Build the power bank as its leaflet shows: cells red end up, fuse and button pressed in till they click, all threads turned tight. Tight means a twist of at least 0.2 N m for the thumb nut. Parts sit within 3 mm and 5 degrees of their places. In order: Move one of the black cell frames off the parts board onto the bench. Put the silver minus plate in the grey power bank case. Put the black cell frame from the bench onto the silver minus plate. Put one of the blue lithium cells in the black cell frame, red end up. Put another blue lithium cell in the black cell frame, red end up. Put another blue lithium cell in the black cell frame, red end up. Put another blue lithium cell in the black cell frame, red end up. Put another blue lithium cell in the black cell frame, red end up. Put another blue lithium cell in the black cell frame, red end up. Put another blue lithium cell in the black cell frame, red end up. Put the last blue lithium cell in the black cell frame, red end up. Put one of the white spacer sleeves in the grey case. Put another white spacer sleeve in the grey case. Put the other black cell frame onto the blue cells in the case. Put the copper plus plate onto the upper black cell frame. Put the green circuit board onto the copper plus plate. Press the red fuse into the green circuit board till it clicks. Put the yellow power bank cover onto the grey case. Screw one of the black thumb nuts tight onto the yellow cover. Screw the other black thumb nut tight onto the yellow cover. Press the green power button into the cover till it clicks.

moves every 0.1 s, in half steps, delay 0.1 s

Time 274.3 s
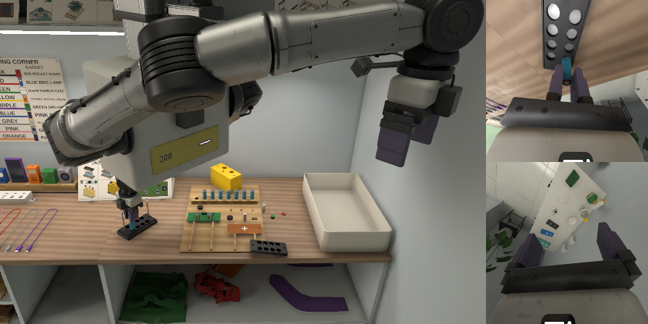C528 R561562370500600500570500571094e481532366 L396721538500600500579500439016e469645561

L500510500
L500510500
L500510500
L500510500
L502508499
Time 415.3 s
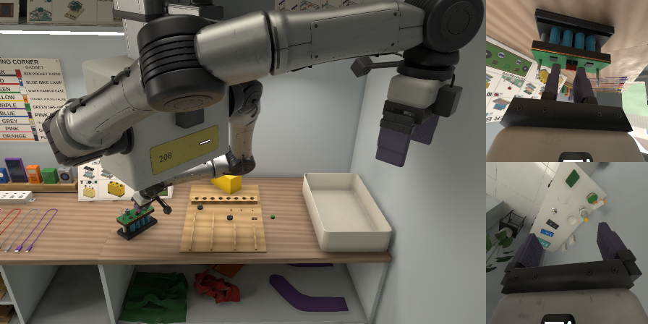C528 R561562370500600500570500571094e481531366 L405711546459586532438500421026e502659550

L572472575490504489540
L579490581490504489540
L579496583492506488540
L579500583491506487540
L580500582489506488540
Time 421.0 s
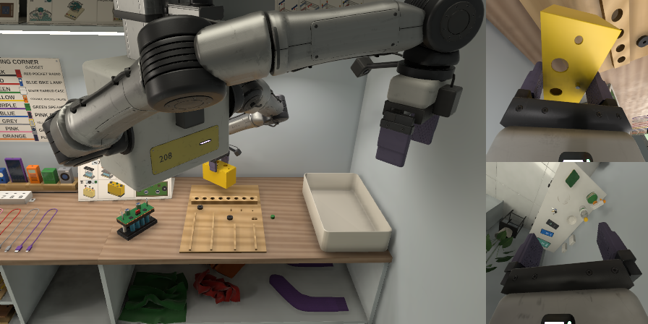C528 R561562370500600500570500571094e481532366 L474706617500600500444500417070e534621578

L406466413498446501500
L404466414498446501500
L404468414499446498500
L405468411499446498500e444524504
L405468411498446501500
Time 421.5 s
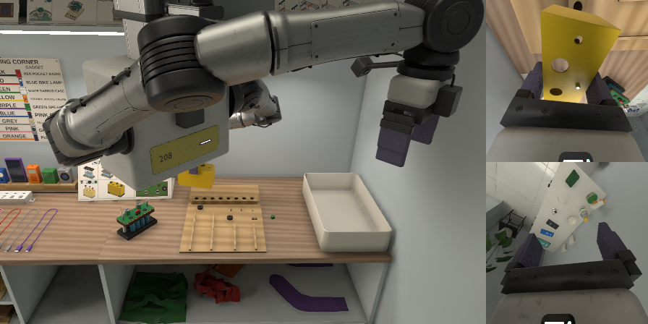C528 R561562370500600500570500571094e481532366 L449697594501600500489500401070e523624580

L406468413498446501500
L404470414500446500500
L403476412500446500500
L403484411500446500500e404526488
L403492411500446500500e399526482
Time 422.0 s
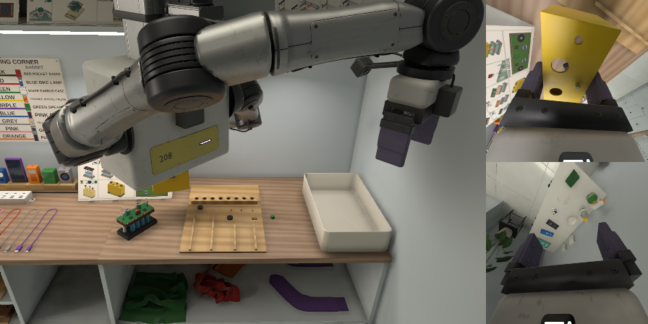C528 R561562370500600500570500571094e481532366 L424690571500600500538500408070e501630580

L403498412498446501500e396522477
L411502418498448501500
L422504427500456500500
L443508446501468502500
L465510466500480500500
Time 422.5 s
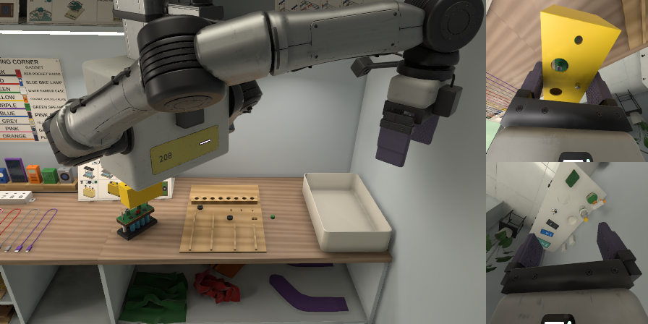C528 R561562370500600500570500571094e481532366 L401690550500600500575500434070e477634574

L484508486500490500500
L494502496
hold
hold
L500508500
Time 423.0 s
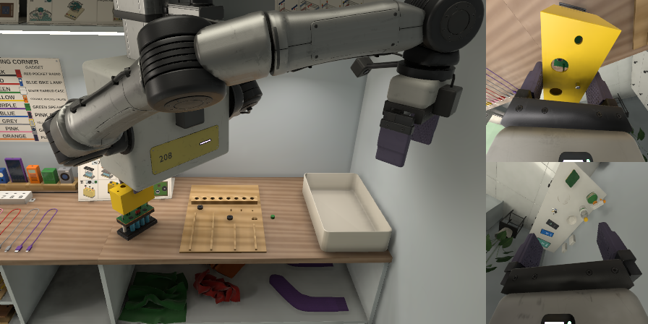C528 R561562370500600500570500571094e481532366 L398692547500600500579500439070e474634573

L502520499
L502534499
L501540502
L501538502
L500530500e503516487
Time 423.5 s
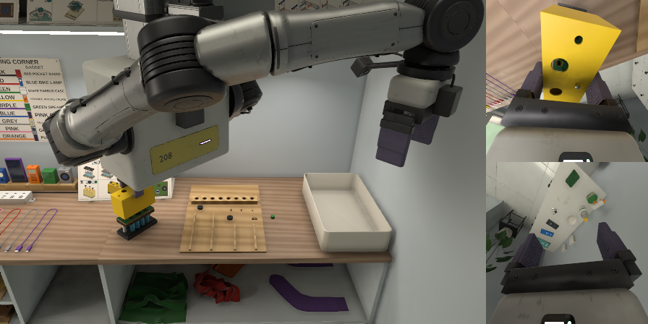C528 R561562370500600500570500571094e481532366 L398699547500600500579500439070e474637571

L500518500
hold
hold
hold
hold
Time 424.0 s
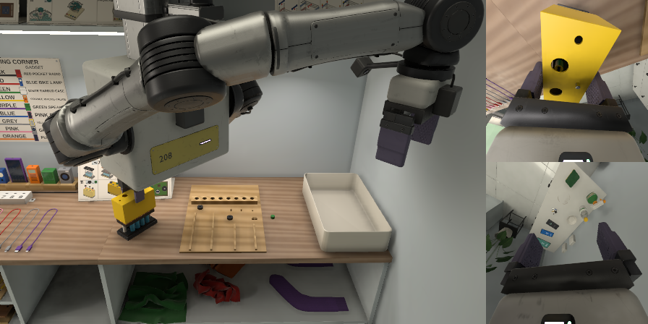C528 R561562370500600500570500571094e481532366 L398702547500600500579500439070e474638569

L500504500
L500508500
L499510498
L499510498
L500510500
L500512500
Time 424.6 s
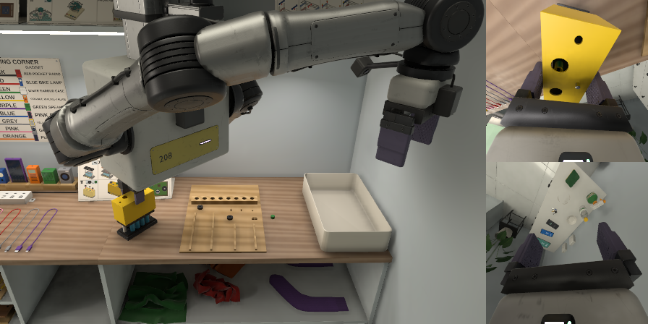C528 R561562370500600500570500571094e481532366 L398705547500600500579500439070e474639568

L500512500
L500510500
L501510502
L501510502
L500510500
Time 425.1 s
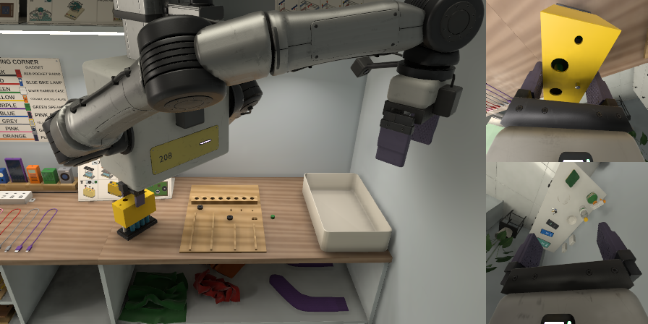C528 R561562370500600500570500571094e481532366 L398708547500600500579500439070e474640568

L500510500
L500510500
L500510500
L500510500
L500512500
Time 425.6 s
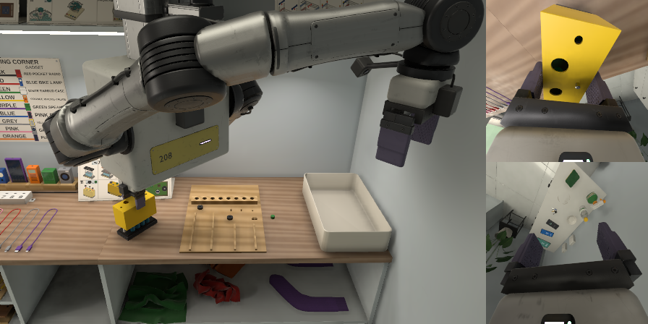C528 R561562370500600500570500571094e481532366 L398710547500600500579500438070e474641567

L500512500
L499510498
L500510500
L500510500
L500510500
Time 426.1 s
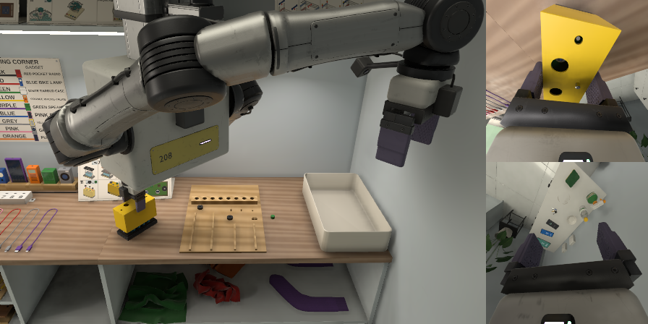C528 R561562370500600500570500571094e481532366 L398714547500600500579500439070e473642566

L500510500
L500512500
L500510500
L500510500
L500510500
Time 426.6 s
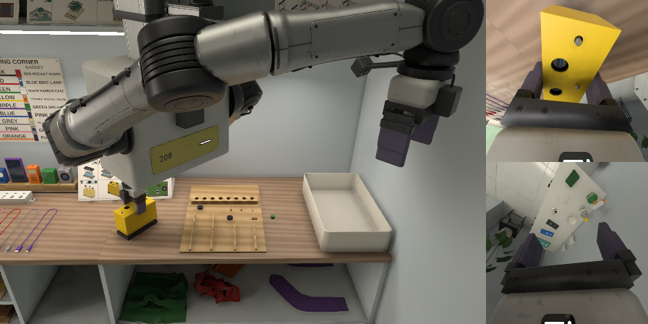C528 R561562370500600500570500571094e481532366 L398717547500600500579500439070e473643564

L500510500
L498510501
hold
L499504498
L502504499
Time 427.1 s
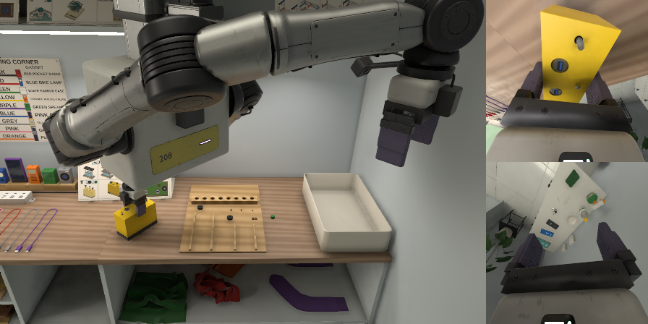C528 R561562371500600500570500571094e481532366 L397718547500600500579500439070e472643564

hold
L503504501
L501504502
hold
L502504499
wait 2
L502500499
L502500499500500500512
hold
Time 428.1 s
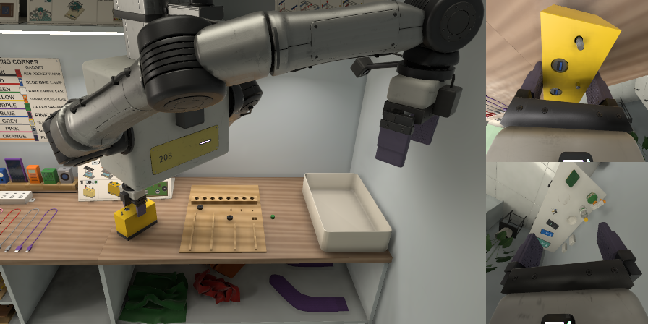C528 R561562370500600500570500571094e481532366 L398718547500600500579501439070e472643564

hold
hold
hold
hold
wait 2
L500474500
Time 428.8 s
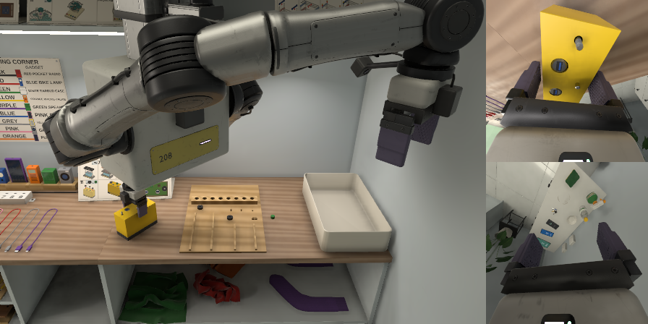C528 R561562370500600500570500571094e481532366 L398718547500600500579500439082e473643564

L504452503500498500460e512488519
L528444519500490500460e535480534
L558452531499482498460e561474545
L586472546499474498500
L598494551500468500500
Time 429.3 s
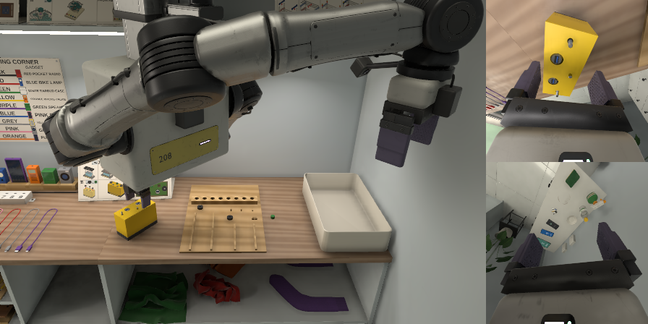C528 R561562370500600500570500571094e481532366 L406707551500600500584500446079e484637573

L602512554500468500462
L601522552499468498500
L598536551499468498500e582480514
L595548550500470500500e575488506
L592556547500472500500
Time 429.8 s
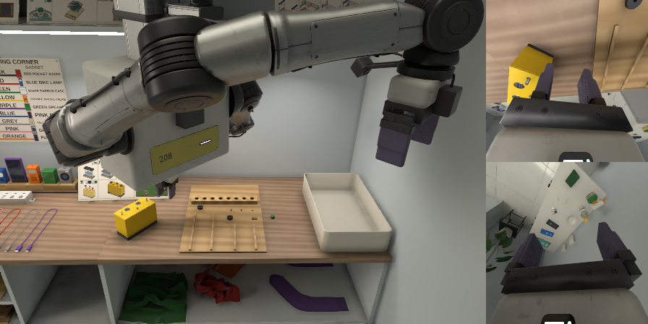C528 R561562371500600500570500571094e481532366 L432713565500600500596500473038e506631579

L590556548500472500500
L587554547500472500500
L584552545500474500500
L565540534500480500500
L546526524500486500500
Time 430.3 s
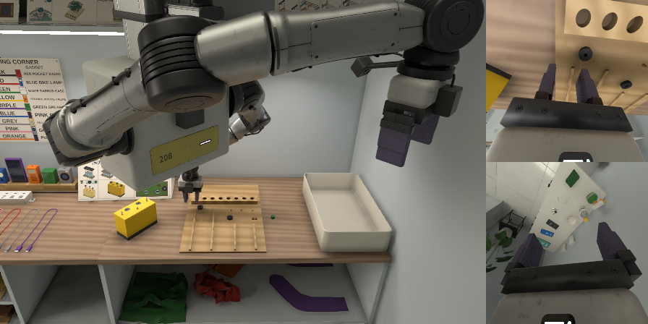C528 R561562370500600500570500571094e481532366 L453726576500600500600500495037e517629580

L522512511500492500500
hold
hold
L498500501
L500502500
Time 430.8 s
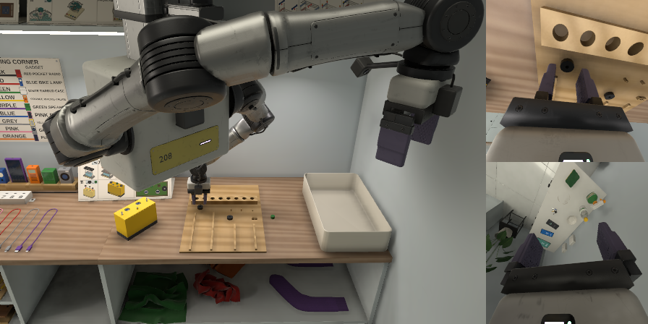C528 R561562370500600500570500571094e481532366 L459729579500600500600500502037e519628579

L500512500
L501524497
L499528498
L499524498
L500522500e496516488
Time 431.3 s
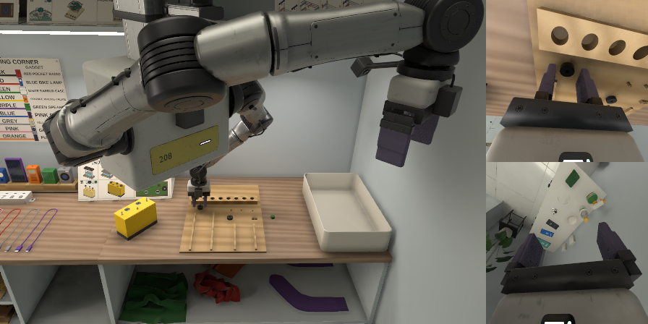C528 R561562370500600500570500571094e481532366 L459734579500600500600500502037e517631578

L502518499
L502512499
L498506501
hold
hold
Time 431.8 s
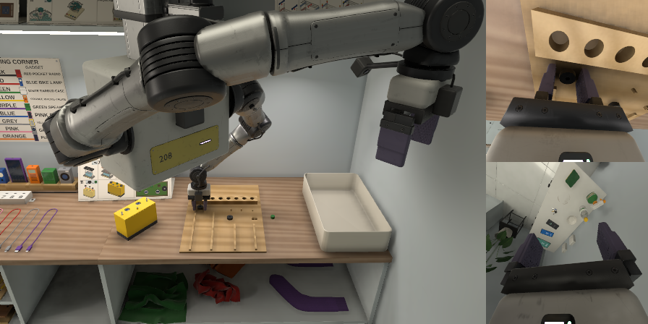C528 R561562370500600500570500571094e481532366 L459737579500600500600500502037e516633577

L500500500500500500463
hold
L500500500
hold
hold
hold
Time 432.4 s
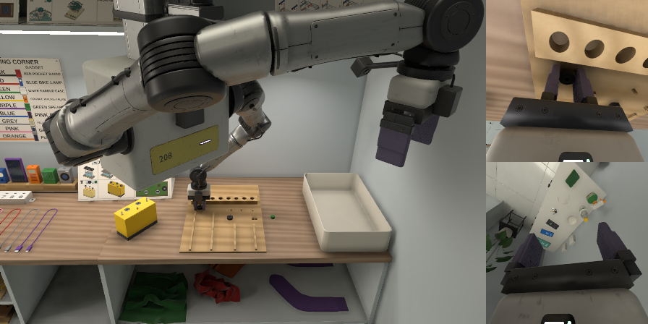C528 R561562370500600500570500571094e481532366 L459737579500600500600500502025e516633577

hold
hold
L500480500
L492458497
L468438490
L442432478
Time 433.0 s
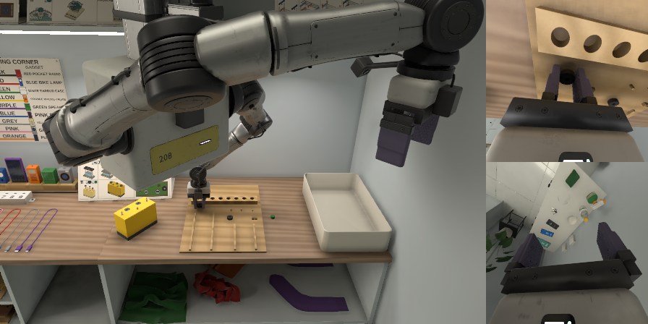C528 R561562370500600500570500571094e481532366 L458732579500600500600500502025e517629579

L421434469
L413440466
L408446464e443508502
L405452463
L403458460
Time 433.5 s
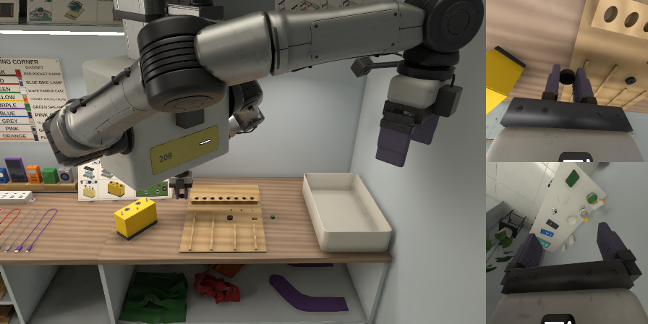C528 R561562370500600500570500571094e481532366 L436715570500600500600500502025e505629581

L399460462
L402466462
L407476462
L427494472e435516479
L452508480
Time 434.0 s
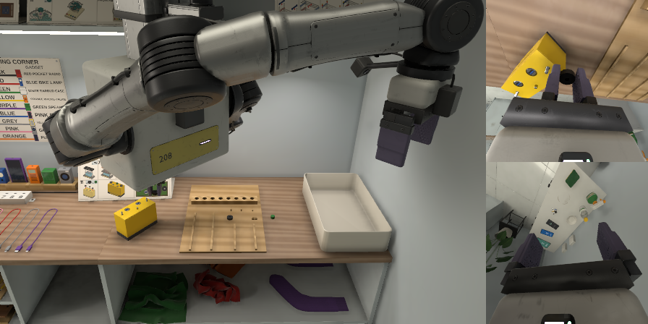C528 R561562370500600500570500571094e481532366 L413707561500600500600500502025e487630579

L479510490
L492504497
hold
hold
hold
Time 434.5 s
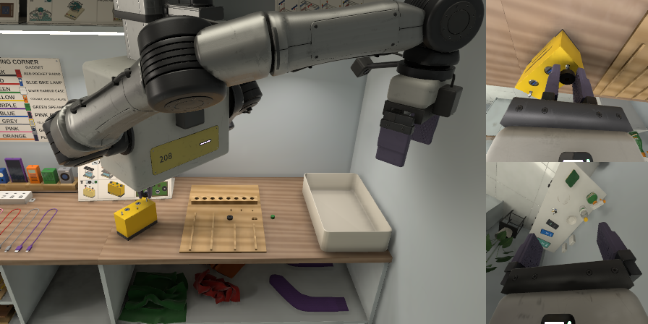C528 R561562370500600500570500571094e481532366 L406708559500600500600500502025e481633576

L503504501
L503510501
L502512499
L499510498
L500506500
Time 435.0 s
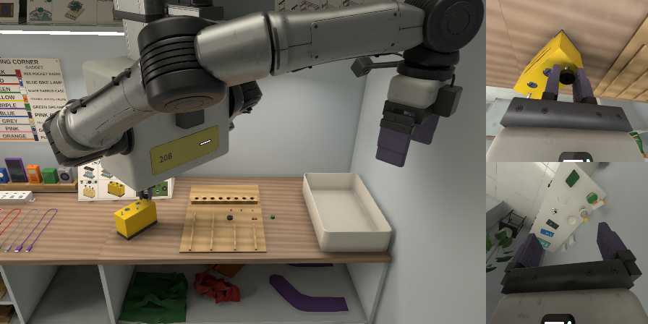C528 R561562370500600500570500571094e481532366 L407710559500600500600500502025e481633575

hold
hold
hold
L500504500
L500510500
L500512500
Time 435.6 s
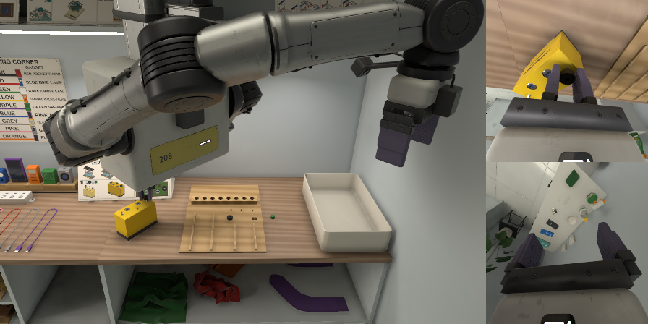C528 R561562370500600500570500571094e481532366 L407712559500600500600500502025e481634575

L500510500500508500500
L500506500500544500500
L500504500500582500500
L500504500500604500500e514528479
L500504500502608499500
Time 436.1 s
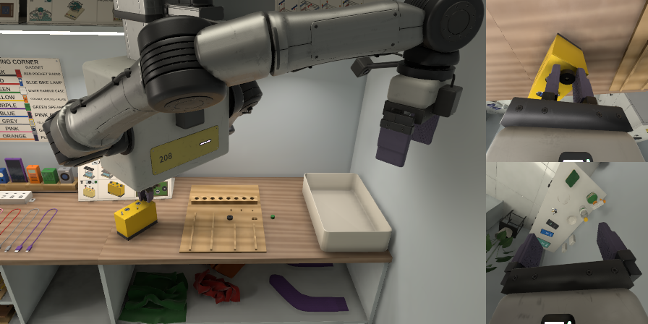C528 R561562371500600500570500571094e481532366 L407713559500600500589500455025e482637573

L500504500500610500500
L501504502500610500500e513530478
L502504499500610500500
L502504499500610500500
L502504499500610500500e510530472
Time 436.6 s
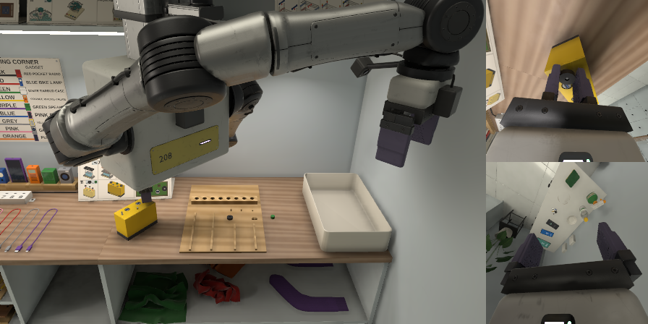C528 R561562370500600500570500571094e481532366 L407713559500600500512500401025e485644567

L502504499500610500500
L502504499500608500500
L502504499500608500500e510532466
L502504499500610500500
L501504497500610500500
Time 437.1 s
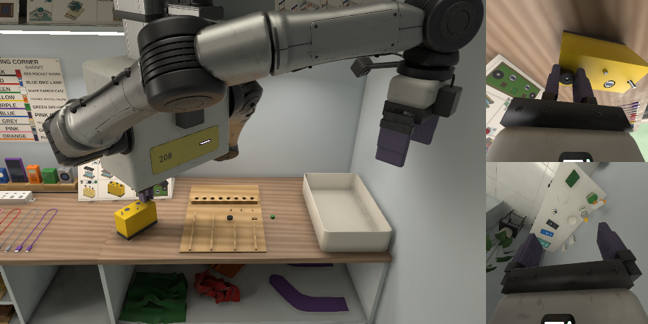C528 R561562370500600500570500571094e481532366 L407713559500600500431500427025e487650561

L501504497500608500500e503518476
L501504497500608500500e502508490
L501504497500610500500e501502497
L501504497500610500500e501502497
L501504497500610500500e500500500
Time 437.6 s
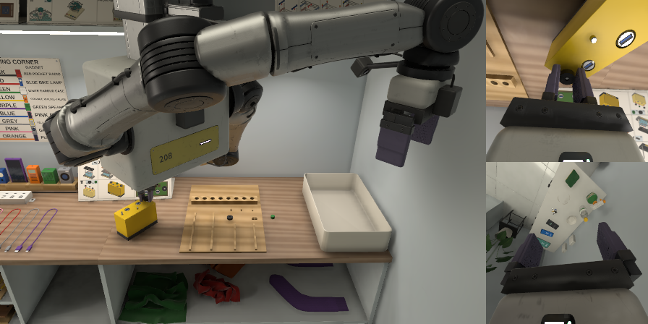C528 R561562371500600500570500571094e481532366 L407713559500600500403500526025e488654556

L501504497500610500500
L500504496500610500500
L498504496500604500500
L499504498500580500500
L499504498500554500500
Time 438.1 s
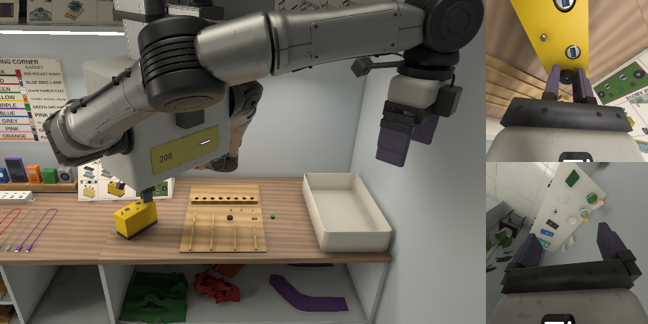C528 R561562370500600500570500571094e481532366 L407713559500600500460500592025e488659550

L499504498500528500500
hold
hold
L500500500
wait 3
R501500502 L498500501500500500510
L498500501500500500507
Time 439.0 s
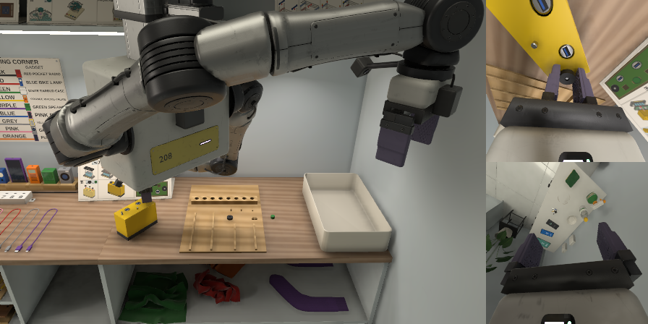C528 R561562371500600500570500571094e481532366 L407713559500600500472500596025e488659549

hold
hold
L500500500500498500500
L501502497500464500500
L501502497500420500500
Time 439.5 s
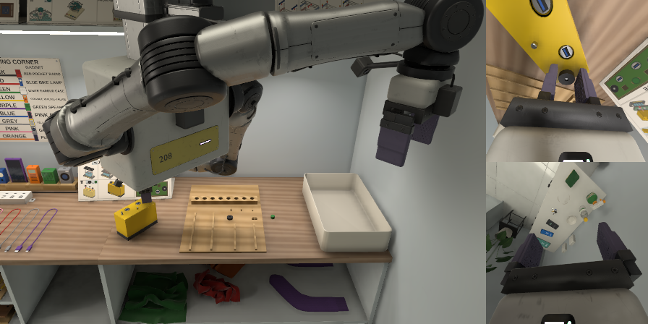C528 R561562371500600500570500571094e481532366 L407713559500600500463500593032e488659550

L500502500500394500500
L500500500498388501500
L500500500498386501500
L501500502500386500500
L500500500500386500500
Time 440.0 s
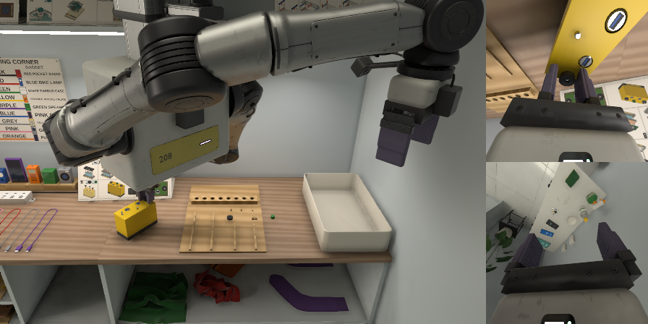C528 R561562371500600500570500571094e481532366 L407713559500600500402500519032e487651561

L500498500499386498500e492474529
L500498500499386498500
L500500500500388500500
L500500500500388500500
L500500500500388500500
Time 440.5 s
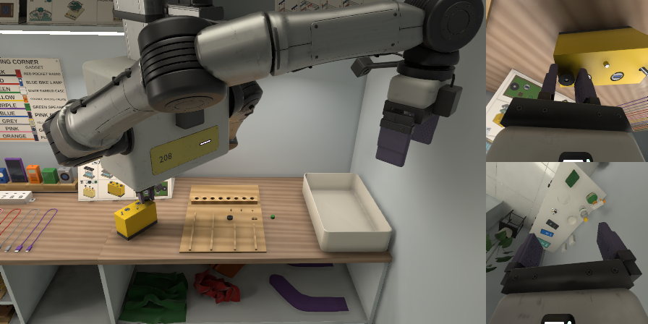C528 R561562371500600500570500571094e481532366 L407713559500600501433500425032e485643568

L500498500500386500500
L500498500499386498500e489474519
L500498500499386498500
L499500498500386500500
L499500503500388500500
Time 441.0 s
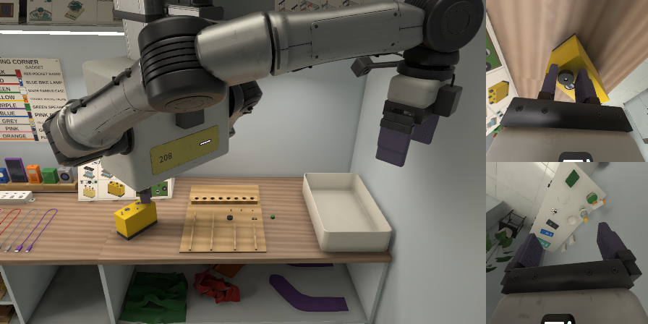C528 R561562371500600500570500571094e481532366 L407713559500600500530500405032e481636574

L501500502500388500500
L499498498500386500500e486478512
L499498498499386498500
L499500498499386498500e495494503
L498500501500386500500
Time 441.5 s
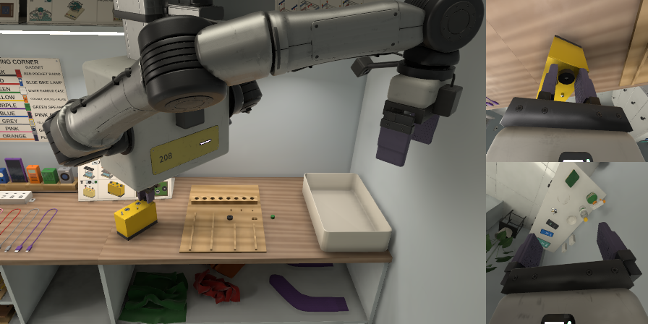C528 R561562371500600500570500571094e481532366 L407713559500600500597500477032e478630577

L502502499500388500500e504502500
L499498503500388500500e505504497
L502500499500388500500e505506497
L500498500500388500500e501498502
L500500500500410500500e504504498
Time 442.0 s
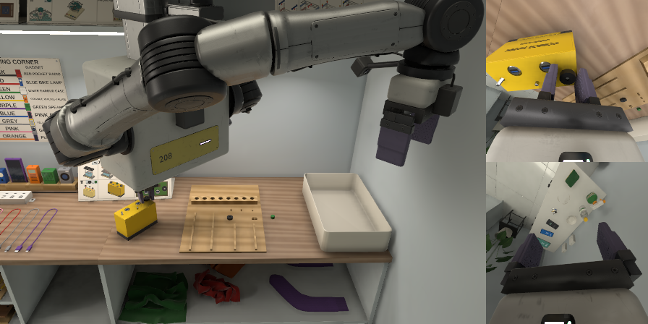C528 R561562371500600500570500571094e481532366 L407713559500600500571500570032e478630577

L500500500500440500500
L502500499500470500500
hold
hold
L500500500500500500468
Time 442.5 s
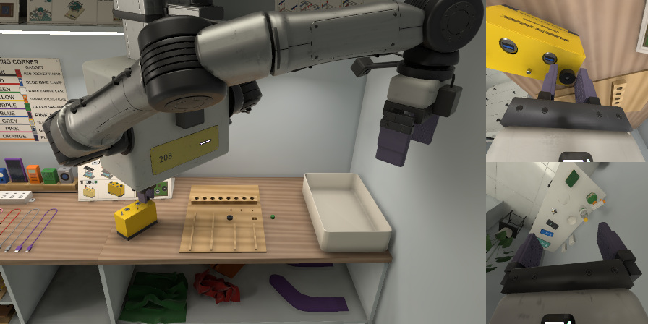C528 R561562371500600500570500571094e481532366 L407713559500600500548500588032e478630577

hold
hold
hold
hold
hold
L499500498500504500500
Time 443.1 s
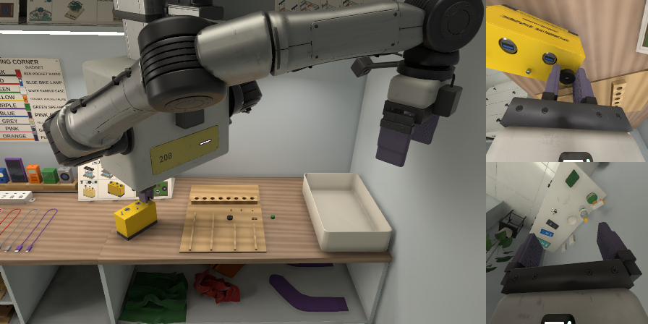C528 R561562371500600500570500571094e481532366 L407713559500600500548500588025e478630577

L499500498500538500500
L499500498498580501500e513524486
L499500498498606501500
L499500498500614500500
L499500498500614500500e516530483
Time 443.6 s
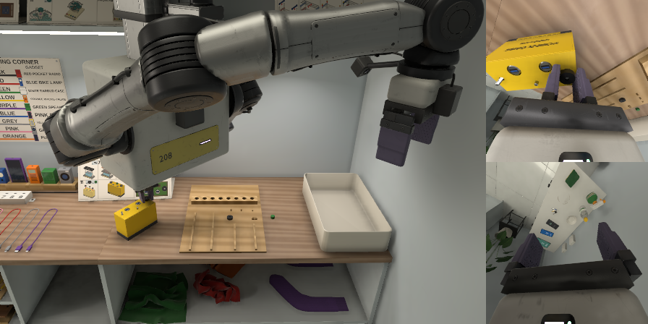C528 R561562371500600500570500571094e481532366 L407713559500600500593500537025e481635574

L499502498498614501500
L500502500500614500500
L500502500500614500500
L500502500500614500500e516530474
L500502500500614500500
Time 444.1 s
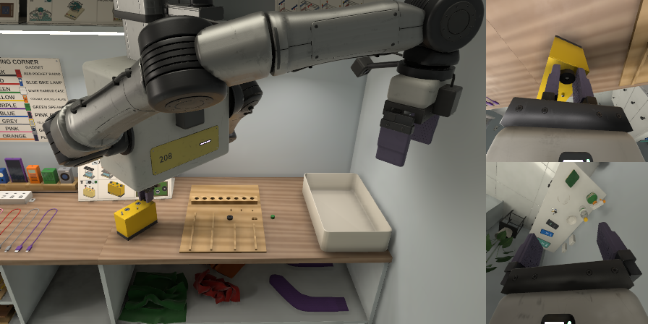C528 R561562371500600500570500571094e481532366 L407713559500600500580500440025e484642569

L500502500500614500500
L502502499500612500500e512532471
L502502499500614500500
L502502499500614500500
L501502497500612500500e507530465
